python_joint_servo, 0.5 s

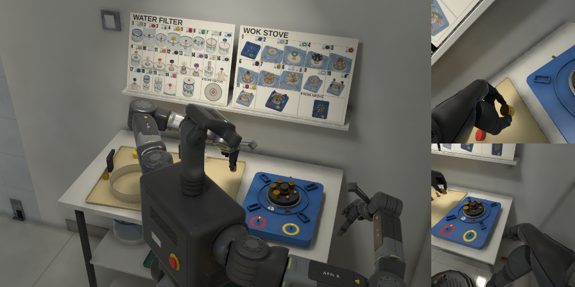R joints 80 52 -75 97 -77 60 -163, 478 -136 200, -35 36 -87, 83 55 -11, 96, tips 15 -12 123, 21 106 124, 4 106 125, -13 107 122, -28 104 102. L joints 98 74 -106 124 47 -83 96, 426 379 139, 0 2 -100, -76 -65 -1, 11, tips 15 -29 124, 16 -64 125, 7 -45 63, -10 -43 56, -22 -42 51. Torso joints 303. Base. Camera -543 -887 1309, 48 68 -56, 82 -57 0
right.servo_j([1.399, 0.902, -1.313, 1.684, -1.336, 1.054, -2.845])
right.gripper.move(0.096)
right.move_thumb(0.015, -0.012, 0.123)
right.move_index(0.021, 0.106, 0.124)
right.move_middle(0.004, 0.106, 0.125)
right.move_ring(-0.013, 0.107, 0.122)
right.move_little(-0.028, 0.104, 0.102)
left.servo_j([1.705, 1.293, -1.858, 2.157, 0.826, -1.446, 1.671])
left.gripper.move(0.011)
left.move_thumb(0.015, -0.029, 0.124)
left.move_index(0.016, -0.064, 0.125)
left.move_middle(0.007, -0.045, 0.063)
left.move_ring(-0.010, -0.043, 0.056)
left.move_little(-0.022, -0.042, 0.051)
torso.move(0.303)
base.move(0.000, 0.000, 0.000)

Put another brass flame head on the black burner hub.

right.servo_j([1.406, 0.903, -1.310, 1.688, -1.334, 1.059, -2.840])
left.servo_j([1.740, 0.972, -1.837, 2.021, 0.904, -1.366, 1.574])
left.gripper.move(0.000)
left.move_thumb(0.016, -0.042, 0.120)
left.move_index(0.017, -0.051, 0.122)
left.move_little(-0.021, -0.041, 0.052)
torso.move(0.300)
